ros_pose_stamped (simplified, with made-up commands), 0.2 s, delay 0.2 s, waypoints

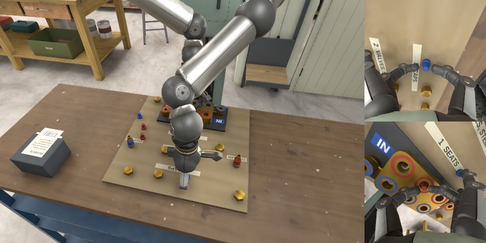R 420 20 61, 2 -2 -100, 78 -63 3, 15, tips 0 -19 129, 23 80 144, 0 14 130, -23 81 144. L 672 60 25, -3 -1 -100, 100 6 -3, 23, tips 0 21 129, 23 -102 129, 0 -19 131, -23 -102 129. Base. Camera 1013 140 618, -68 -18 -71, -24 97 -2
right_pose: {position: {x: 0.4198, y: 0.0200, z: 0.0607}, orientation: {x: 0.903, y: 0.430, z: 0.007, w: 0.012}}
right_gripper: {position: 0.0151}
right_thumb: {thumb_x: 0.0000, thumb_y: -0.0186, thumb_z: 0.1286}
right_index: {index_x: 0.0230, index_y: 0.0800, index_z: 0.1445}
right_middle: {middle_x: 0.0000, middle_y: 0.0142, middle_z: 0.1305}
right_ring: {ring_x: -0.0230, ring_y: 0.0806, ring_z: 0.1442}
left_pose: {position: {x: 0.6718, y: 0.0600, z: 0.0249}, orientation: {x: -0.685, y: -0.729, z: 0.013, w: 0.010}}
left_gripper: {position: 0.0232}
left_thumb: {thumb_x: 0.0000, thumb_y: 0.0214, thumb_z: 0.1286}
left_index: {index_x: 0.0230, index_y: -0.1022, index_z: 0.1292}
left_middle: {middle_x: 0.0000, middle_y: -0.0195, middle_z: 0.1308}
left_ring: {ring_x: -0.0230, ring_y: -0.1022, ring_z: 0.1292}
base: {forward: 0.0000, left: 0.0000, turn_left: 0.000}

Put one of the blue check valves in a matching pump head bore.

right_pose: {position: {x: 0.4211, y: 0.0150, z: 0.0687}, orientation: {x: 0.903, y: 0.430, z: 0.007, w: 0.012}}
right_gripper: {position: 0.0259}
right_thumb: {thumb_x: 0.0000, thumb_y: -0.0226, thumb_z: 0.1286}
right_index: {index_x: 0.0230, index_y: 0.0970, index_z: 0.1335}
right_middle: {middle_x: 0.0000, middle_y: 0.0202, middle_z: 0.1307}
right_ring: {ring_x: -0.0230, ring_y: 0.0947, ring_z: 0.1362}
left_pose: {position: {x: 0.6717, y: 0.0602, z: 0.0257}, orientation: {x: -0.685, y: -0.729, z: 0.013, w: 0.009}}
left_gripper: {position: 0.0237}
left_thumb: {thumb_x: 0.0000, thumb_y: 0.0213, thumb_z: 0.1286}
left_index: {index_x: 0.0230, index_y: -0.1015, index_z: 0.1299}
left_middle: {middle_x: 0.0000, middle_y: -0.0196, middle_z: 0.1307}
left_ring: {ring_x: -0.0230, ring_y: -0.1018, ring_z: 0.1297}
base: {forward: 0.0006, left: -0.0009, turn_left: -0.001}
